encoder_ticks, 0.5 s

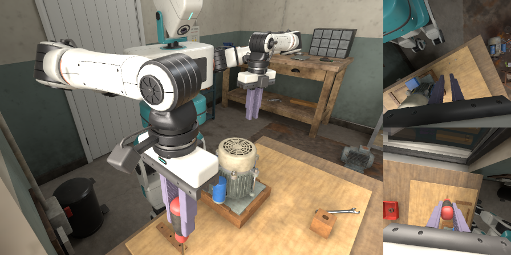R joints 118 33 -118 59 -64 92 101, 580 -302 260, 0 0 -100, -99 -17 0, 28. L joints 110 49 -88 126 110 -95 68, 335 172 236, 1 -1 -100, 19 98 -1, 18. Torso joints 389. Base. Camera 806 -425 597, -72 49 -49, 57 82 -2
3385,2419,705,2718,1319,3093,3198,28,3300,2607,1044,3487,3301,967,2816,18,389,0,0,2048

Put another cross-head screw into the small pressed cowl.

3384,2420,705,2722,1318,3090,3200,0,3138,2656,894,3567,3046,1107,3012,18,391,0,0,2048
